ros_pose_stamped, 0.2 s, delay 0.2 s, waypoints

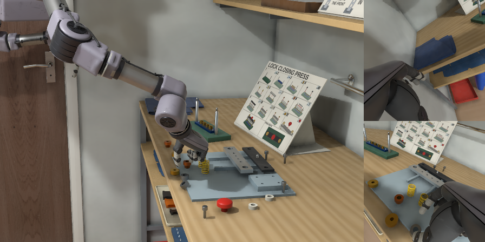R 334 -595 67, -5 34 -94, 100 6 -3, 20, tips 15 22 124, 23 71 126, 5 43 75, -11 40 66, -27 38 60. L 320 339 174, 0 0 -100, -100 0 0, 96, tips 15 12 123, 26 -105 124, 5 -106 125, -16 -106 122, -40 -102 103. Base. Camera -332 -1855 589, 44 86 -27, 89 -46 1
right_pose: {position: {x: 0.3340, y: -0.5950, z: 0.0666}, orientation: {x: -0.678, y: -0.715, z: -0.107, w: 0.135}}
right_gripper: {position: 0.0200}
right_thumb: {thumb_x: 0.0151, thumb_y: 0.0221, thumb_z: 0.1242}
right_index: {index_x: 0.0226, index_y: 0.0706, index_z: 0.1256}
right_middle: {middle_x: 0.0050, middle_y: 0.0435, middle_z: 0.0747}
right_ring: {ring_x: -0.0113, ring_y: 0.0405, ring_z: 0.0658}
right_little: {little_x: -0.0270, little_y: 0.0376, little_z: 0.0595}
left_pose: {position: {x: 0.3197, y: 0.3394, z: 0.1745}, orientation: {x: -0.707, y: 0.707, z: 0.000, w: 0.001}}
left_gripper: {position: 0.0960}
left_thumb: {thumb_x: 0.0150, thumb_y: 0.0120, thumb_z: 0.1231}
left_index: {index_x: 0.0259, index_y: -0.1054, index_z: 0.1244}
left_middle: {middle_x: 0.0050, middle_y: -0.1062, middle_z: 0.1253}
left_ring: {ring_x: -0.0161, ring_y: -0.1064, ring_z: 0.1217}
left_little: {little_x: -0.0397, little_y: -0.1020, little_z: 0.1032}
base: {forward: 0.0000, left: 0.0000, turn_left: 0.000}

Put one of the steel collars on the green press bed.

right_pose: {position: {x: 0.3343, y: -0.5941, z: 0.0456}, orientation: {x: -0.678, y: -0.714, z: -0.106, w: 0.139}}
right_gripper: {position: 0.0190}
right_thumb: {thumb_x: 0.0150, thumb_y: 0.0225, thumb_z: 0.1238}
right_index: {index_x: 0.0226, index_y: 0.0714, index_z: 0.1256}
right_middle: {middle_x: 0.0050, middle_y: 0.0442, middle_z: 0.0745}
right_ring: {ring_x: -0.0113, ring_y: 0.0407, ring_z: 0.0659}
right_little: {little_x: -0.0270, little_y: 0.0376, little_z: 0.0603}
left_pose: {position: {x: 0.3204, y: 0.3398, z: 0.1750}, orientation: {x: -0.707, y: 0.707, z: 0.000, w: 0.001}}
base: {forward: 0.0000, left: -0.0001, turn_left: 0.000}
